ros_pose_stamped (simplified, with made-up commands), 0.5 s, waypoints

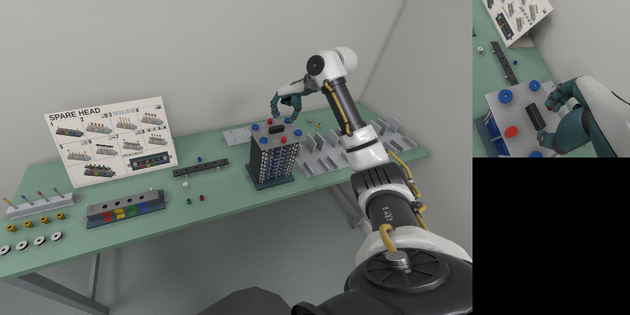R 519 -464 300, 1 1 -100, 92 40 1, 38, tips 15 20 124, 24 73 126, 6 73 126, -10 40 66, -21 39 59. Base. Head -28 45. Camera 67 -45 713, 62 -33 -71, -47 -88 0
pose: {position: {x: 0.5189, y: -0.4638, z: 0.3003}, orientation: {x: 0.547, y: 0.837, z: 0.008, w: 0.000}}
gripper: {position: 0.0380}
thumb: {thumb_x: 0.0151, thumb_y: 0.0204, thumb_z: 0.1243}
index: {index_x: 0.0236, index_y: 0.0735, index_z: 0.1256}
middle: {middle_x: 0.0064, middle_y: 0.0734, middle_z: 0.1256}
ring: {ring_x: -0.0100, ring_y: 0.0401, ring_z: 0.0659}
little: {little_x: -0.0210, little_y: 0.0388, little_z: 0.0595}
base: {forward: 0.0000, left: 0.0000, turn_left: 0.000}
head: {pan: -0.487, tilt: 0.786}

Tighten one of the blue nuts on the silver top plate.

pose: {position: {x: 0.5094, y: -0.3921, z: 0.2831}, orientation: {x: 0.390, y: 0.921, z: 0.004, w: 0.000}}
gripper: {position: 0.0378}
thumb: {thumb_x: 0.0153, thumb_y: 0.0205, thumb_z: 0.1243}
index: {index_x: 0.0237, index_y: 0.0742, index_z: 0.1254}
middle: {middle_x: 0.0062, middle_y: 0.0732, middle_z: 0.1257}
ring: {ring_x: -0.0101, ring_y: 0.0401, ring_z: 0.0658}
little: {little_x: -0.0210, little_y: 0.0390, little_z: 0.0589}
base: {forward: -0.0001, left: 0.0001, turn_left: 0.000}
